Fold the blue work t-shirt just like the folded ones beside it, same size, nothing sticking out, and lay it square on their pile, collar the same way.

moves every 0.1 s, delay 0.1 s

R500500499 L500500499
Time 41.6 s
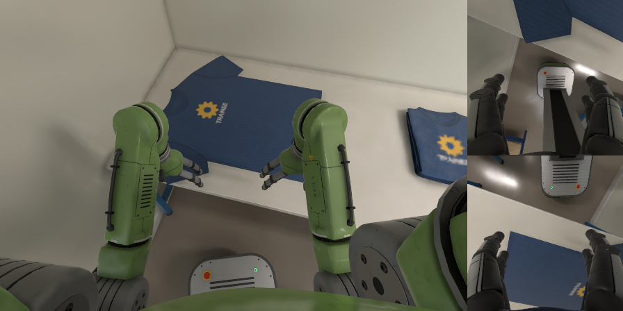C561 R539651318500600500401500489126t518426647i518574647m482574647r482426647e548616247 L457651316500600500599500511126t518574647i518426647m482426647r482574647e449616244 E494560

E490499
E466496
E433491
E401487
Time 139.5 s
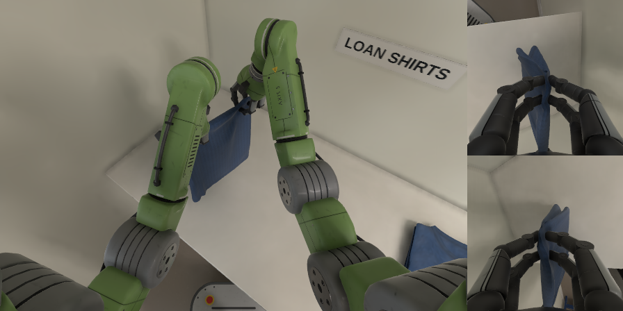C556 R507628385478594525562534429002t519489645i518507643m482510644r482490645e536607304 L468628351478594525438466571000t519510645i518494644m482492644r482509645e460610274 E500556

R499514498496496495500m500469482 L502514493496496495500
R499514498496496496500i500472483 L504514492496496495500
R499513498496496496500 L505513492496496496500
R501511497497496497500 L506512492497497497500
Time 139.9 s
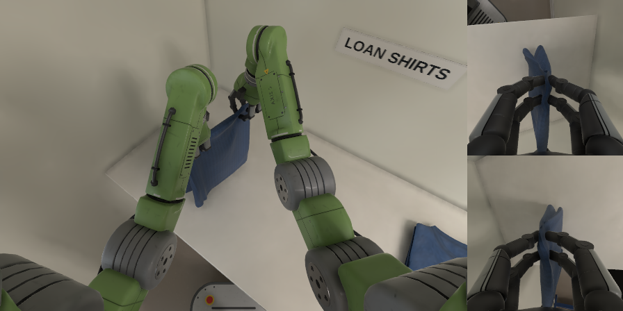C556 R507635385483597518568525431002t519489645i518507643m482510645r482490645e534606305 L470634349483597518431476569000t519510645i518494644m482492644r482509644e459611273 E500556

R502510496497497497500m500469481 L507510491497498497500
R505509494498498497500 L509508490497498497500
R508507492498499498500 L510508490498498497500
R510506490498499498500 L510507490499499498500
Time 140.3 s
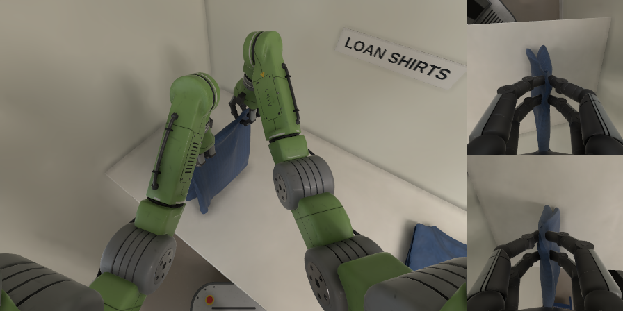C556 R508639383487598513572519433002t519489645i518507643m482510645r482490645e534606305 L473639345487598513428481567000t519510645i518494644m482492644r482509644e459611272 E500556

R510505490 L511505490499499499500
R509504491499499499500 L509503491499499499500
R508502493 L507502492499500499500
R506500495 L505501495
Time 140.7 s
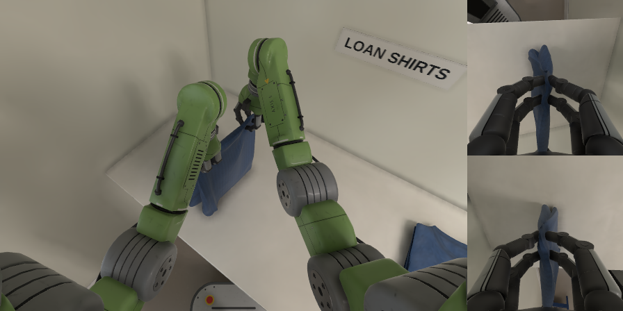C556 R512642380488599511573516433002t519489645i518507643m482510645r482490645e536608303 L477642342488599511427484566000t519510645i518494644m482492644r482509644e459612270 E500556

R503501496 L503501497
hold
hold
hold
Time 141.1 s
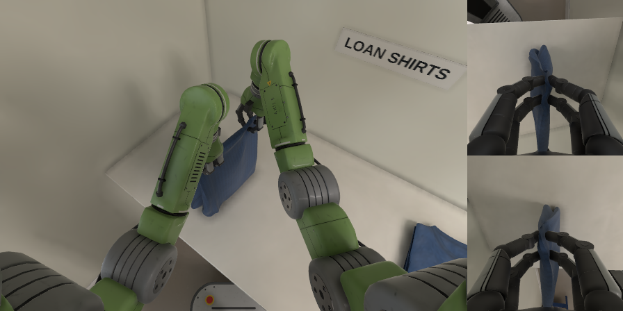C556 R513642379488599511573516433002t519489645i518507643m482510645r482490645e536608302 L479642341488599511427484567000t519510645i518494644m482492644r482509644e459613269 E500556

hold
hold
hold
hold
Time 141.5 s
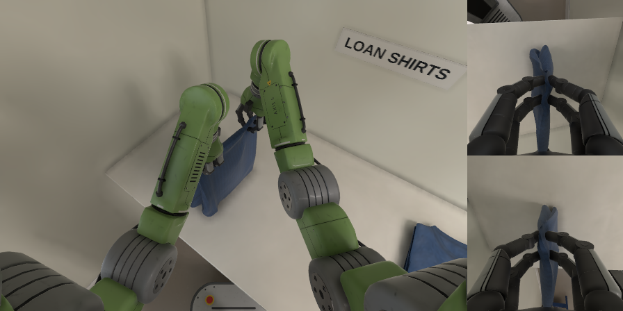C556 R513642379488599511573516433002t519489645i518507643m482510645r482490645e536608302 L478642341488599511427484567000t519510645i518494644m482492644r482509644e459613269 E500556

hold
hold
hold
hold
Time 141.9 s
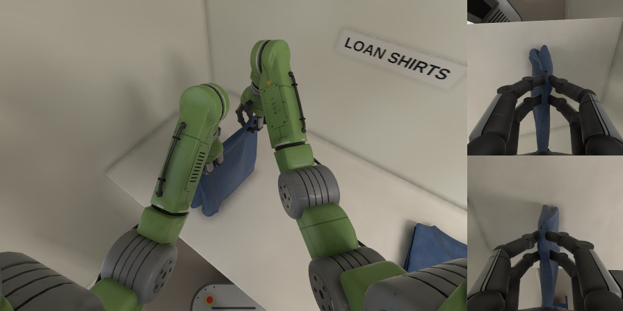C556 R513642379488599511573516433002t519489645i518507643m482510645r482490645e536608302 L478642341488599511427484567000t519510645i518494644m482492644r482509644e459613269 E500556

hold
hold
hold
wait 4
R499499500499499499500 L499500500
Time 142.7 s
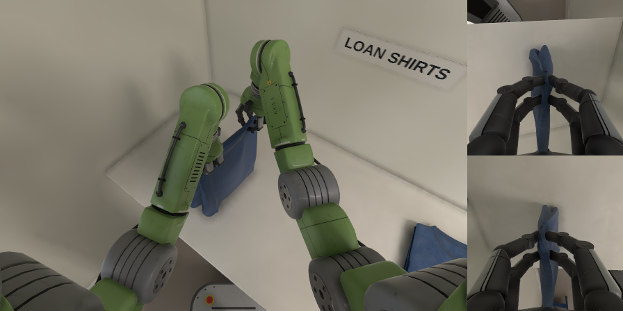C556 R513642379488599511573516433002t519489645i518507643m482510645r482490645e536608302 L478642341488599511427484567000t519510645i518494644m482492644r482509644e459613269 E500556

R497501502 L497501501499499499500
R493503505499499498500 L494503504498499498500
R491506506498499497500 L492505505498499497500
R492507505498499497500 L494508504498499497500
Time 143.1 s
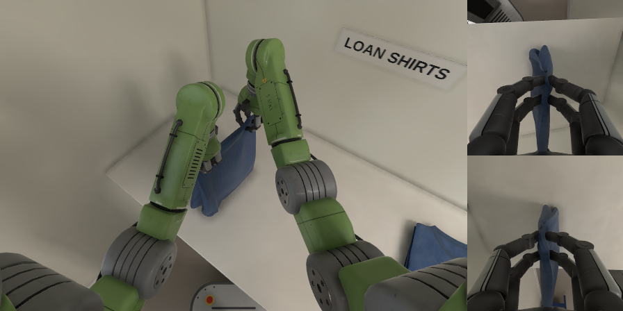C556 R511643381491599509574513434002t519489645i518507643m482510645r482490645e535607304 L477643342490599509426487566000t519510645i518494644m482492644r482509644e459613270 E500556

R495509503498499498500 L496509502498499497500
R498510500499499498500 L497510500498500498500
R500511499499500498500 L499511499499500498500e499504502
R500512499499500498500 L500512499499500498500e499503500
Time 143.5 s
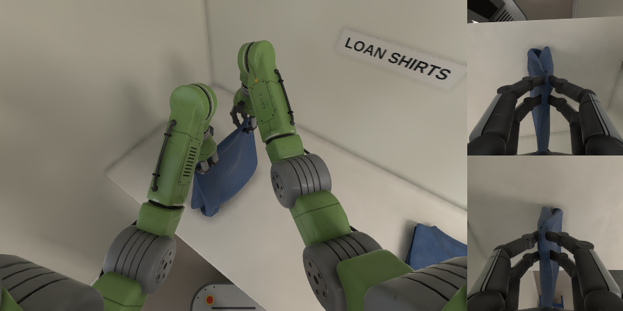C556 R510649382494600505575508434002t519489645i518507643m482510645r482490645e533606307 L475649343494600505425492566000t519510645i518494644m482492644r482509644e458615272 E500556

R500512499499500498500e498501503 L500513499i500529482e499505501
R500509499499500499500e499501501 L500510499499500499500e499503501
R500506499e499501501 L500506499
Re500501501
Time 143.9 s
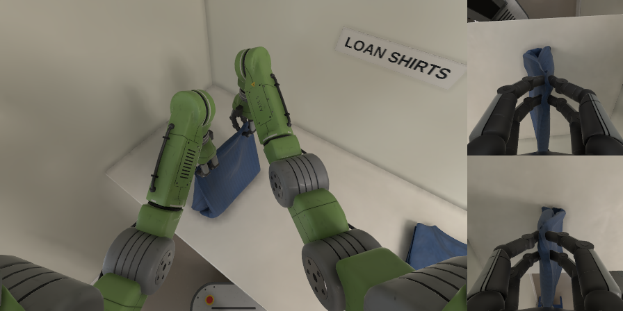C556 R509653383496600504575505434002t519489645i518507643m482510645r482490645e532607307 L475653344496600503425495566000t519510645i518494644m482492644r482509644e457616271 E500556

R500500498
hold
hold
hold
hold
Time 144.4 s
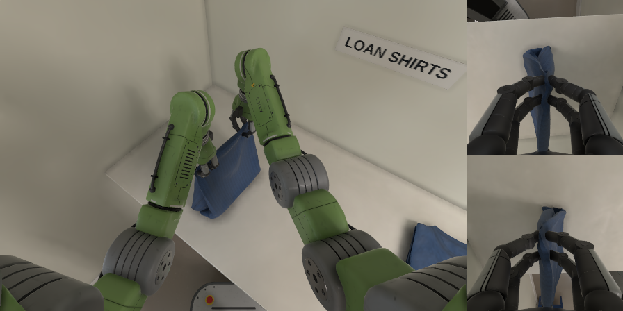C556 R509653383496600504575505434002t519489645i518507643m482510645r482490645e532607307 L475653344496600504425495566000t519510645i518494644m482492644r482509644e457616271 E500556

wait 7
R501497499 L501497499
R502494498 L501494498501500500500
R503489498501500501500 L502490498502500501500
R503487497502500502500 L503487498502500502500
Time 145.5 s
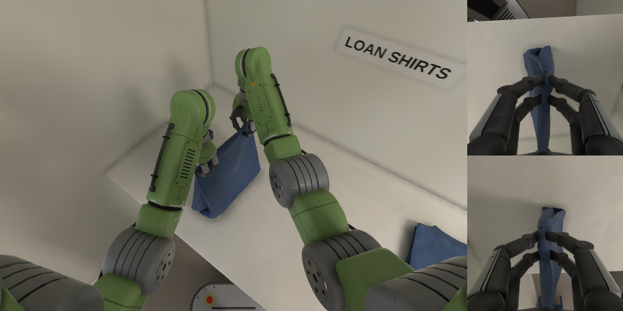C556 R510652382496600504575506434002t519489645i518507643m482510645r482490645e532606307 L475652344496600504425494566000t519510645i518494644m482492644r482509644e457616271 E500556

R504484498502501503500 L503485499502501503500
R505484498502501503500 L503484499502501503500
R504484499503501503500 L502484500502501503500
R503484498503501503500 L501484501503502503500
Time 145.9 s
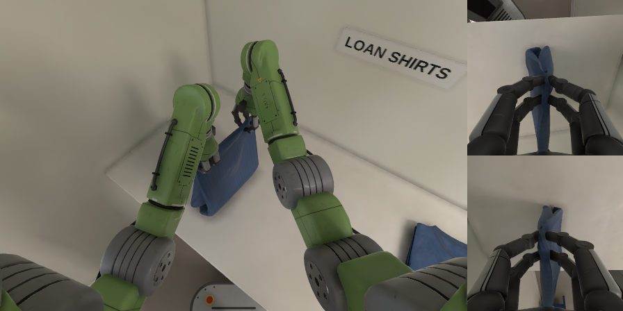C556 R511645382492599508574512433002t519489645i518507643m482510645r482490645e534606305 L476645344492599508426489567000t519510645i518494644m482492644r482509644e458611271 E500556

R503484499502502503500 L501484502503502503500e503495502
R504485499502502503500 L500485502503502503500e504496503
R503489499502501502500 L500489501502502503500e503498503
R502493499502501501500 L501493500501501502500e502499502
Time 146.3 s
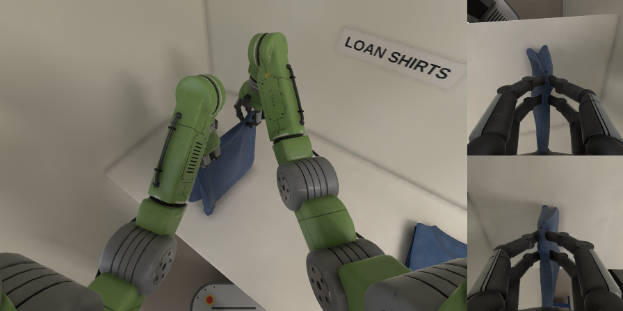C556 R512639383487598512571518432002t519489645i518507643m482510645r482490645e536605304 L476639345487598512429482568000t519510645i518494644m482492644r482509644e460609272 E500556

Le501500502
R500498499 L500498499
hold
hold
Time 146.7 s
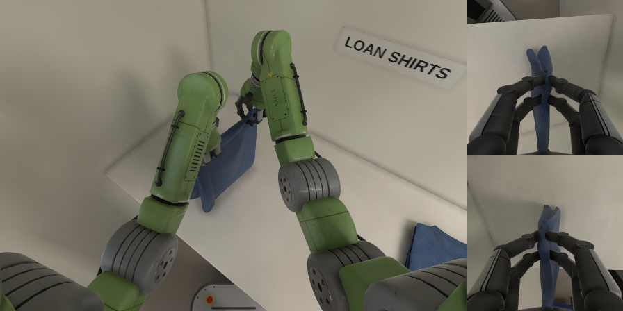C556 R513638383487598514570519431002t519489645i518507643m482510645r482490645e536605304 L477638346486598513430481569000t519510645i518494644m482492644r482509644e460609272 E500556

hold
L500499499501500500500
hold
hold
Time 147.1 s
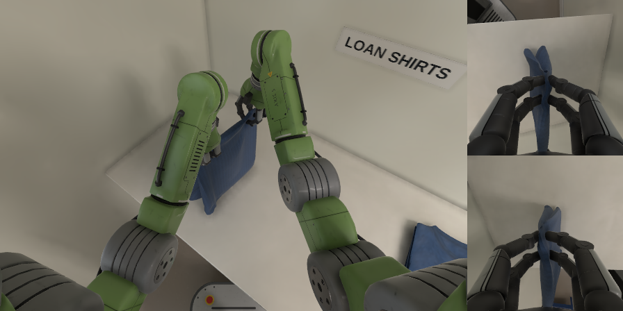C556 R513638383487598514570519431002t519489645i518507643m482510645r482490645e536605304 L476637346486598514430481568000t519510645i518494644m482492644r482509644e460609272 E500556

hold
hold
hold
hold
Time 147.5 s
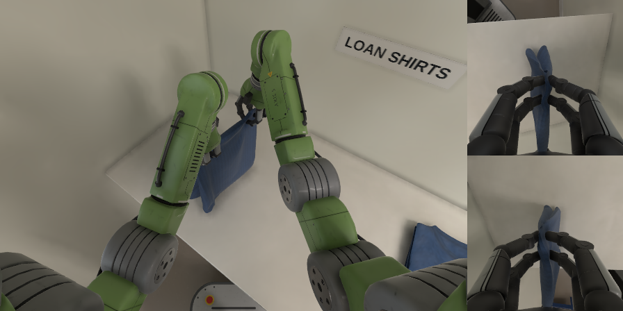C556 R513638383487598513570519431002t519489645i518507643m482510645r482490645e536605304 L477637346486598514430481568000t519510645i518494644m482492644r482509644e460609272 E500556

L500499498
hold
hold
hold
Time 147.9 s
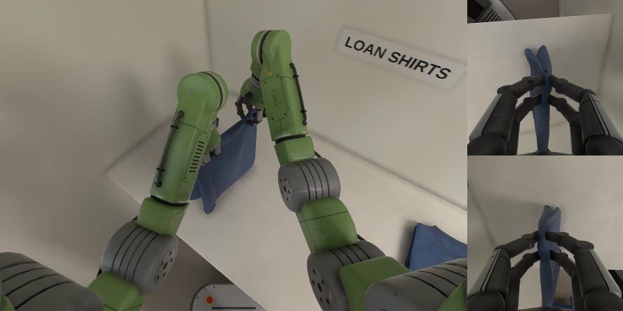C556 R513638383487598514570519431002t519489645i518507643m482510645r482490645e536605304 L477637346486598514430481568000t519510645i518494644m482492644r482509644e460609272 E500556

hold
R499498500500500501500 L499498500
R497496501 L497497502
R495494504501500501500 L495495504
R493494506 L493494506501500501500
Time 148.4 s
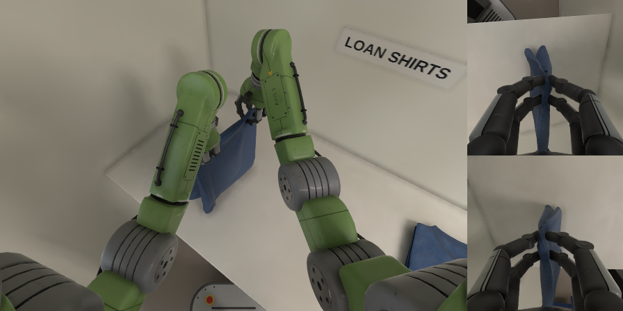C556 R512637384486598514570519431002t519489645i518507643m482510645r482490645e536604305 L476637347486598513430481568000t519510645i518494644m482492644r482509644e460608273 E500556

R490496508 L490495508
R488498510 L487498510
R487501511 L486502511
R486504510 L485504511
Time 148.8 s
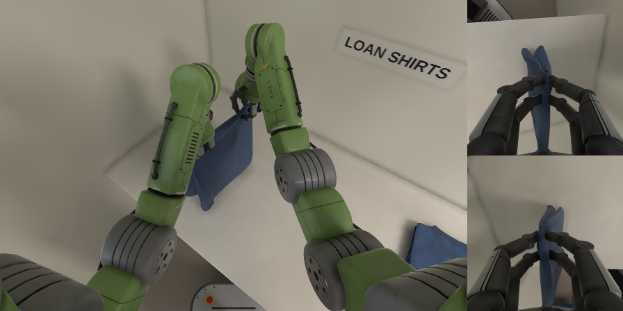C556 R507636388486598514570520431002t519489645i518507643m482510645r482490645e533602310 L471636351485598514430480568000t519510645i518494644m482492644r482509644e459608276 E500556

R485506510 L486506510500500499500
R486506510500500499500 L486506509
R487506509 L486507509
R487506509 L487507510500500500500
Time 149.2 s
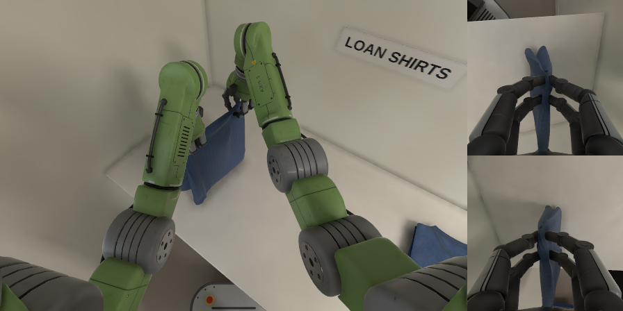C556 R501639393487598513570518431002t519489645i518507643m482510645r482490645e529599314 L465639356486598514430481568000t519510645i518494644m482492644r482509644e457611279 E500556

R487507509500499500500 L487506510500500499500e496499509
R488507509e496492506 L488507509e496500509
R490506508500500500500 L490507507500500500500
R492506506 L491506506500500500500
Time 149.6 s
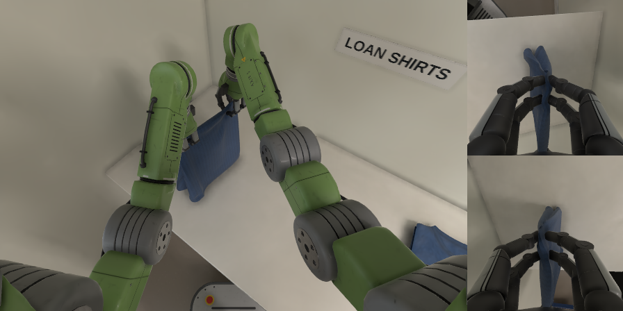C556 R496642397487598512571518432002t519489645i518507643m482510645r482490645e527596317 L460642360487598513429482569000t519510645i518494644m482492644r482509644e456611282 E500556

R495502504 L495503504
R498502501 L497502501
R499500499501500500500 L499500499500500500500
hold
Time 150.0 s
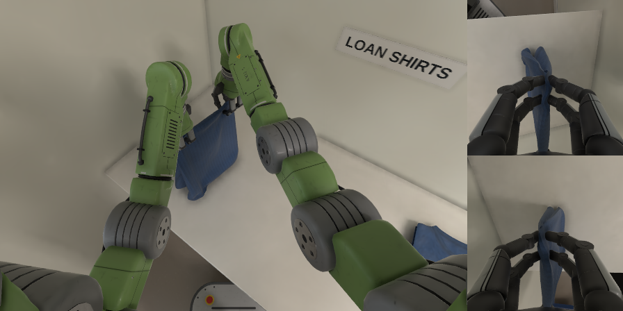C556 R493644400487599512570517431002t519489645i518507643m482510645r482490645e525593319 L457644362488598512430482569000t519510645i518494644m482492644r482509644e455612283 E500556

R501498498
hold
hold
hold
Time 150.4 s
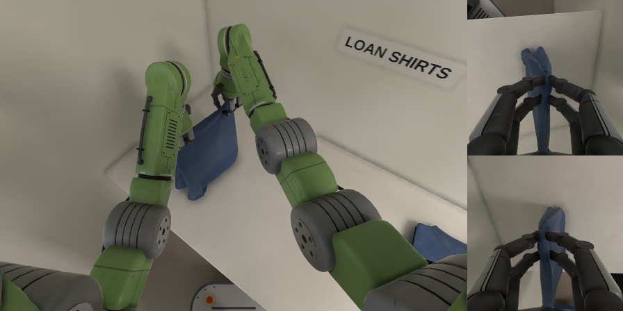C556 R493644400488598512570518431002t519489645i518507643m482510645r482490645e525593319 L457644363488599512429483569000t519510645i518494644m482492644r482509644e455612284 E500556

R502499498 L501499499
hold
R502499498
hold
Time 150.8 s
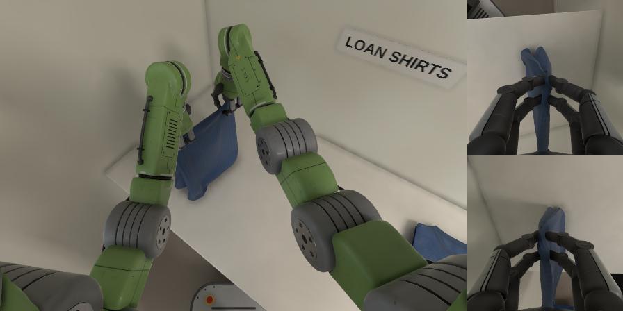C556 R493644400488598512570518431002t519489645i518507643m482510645r482490645e525593319 L457644363488599512429483569000t519510645i518494644m482492644r482509644e455612284 E500556

hold
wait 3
R502499497 L502499497
R504500495 L504500496
R507501493499499499500 L507501493500499499500
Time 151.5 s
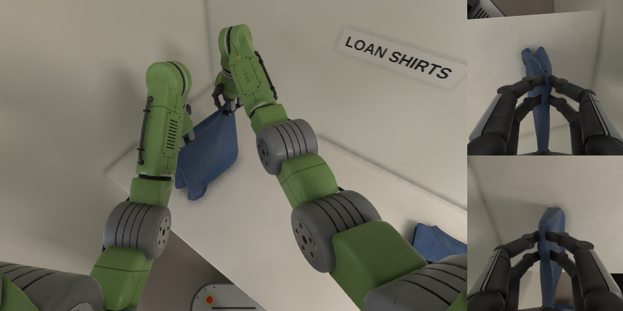C556 R494644399488598512570518431002t519489645i518507643m482510645r482490645e526594318 L458644362488599512429483569000t519510645i518494644m482492644r482509644e456612283 E500556

R509503491 L510503490499499499500
R510505490499499499500 L511505489498499499500
R509506490499499498500 L511506489e502500496
R508506491498499498500 L509506491499499498500e501500496
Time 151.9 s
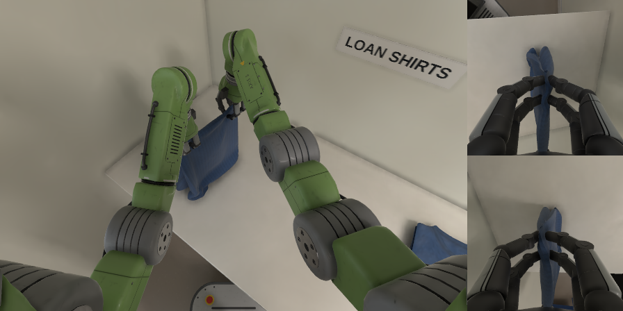C556 R497647396489599511572515432002t519489645i518507643m482510645r482490645e527598316 L462647358489599510428485568000t519510645i518494644m482492644r482509644e456613281 E500556

R507508492498499498500e502506498 L508508491499499498500e500501495
R507511492498499498500 L507510491498499498500e501504496
R506511493498499498500 L507511492498499498500
R505511494498499498500 L506511494498499498500
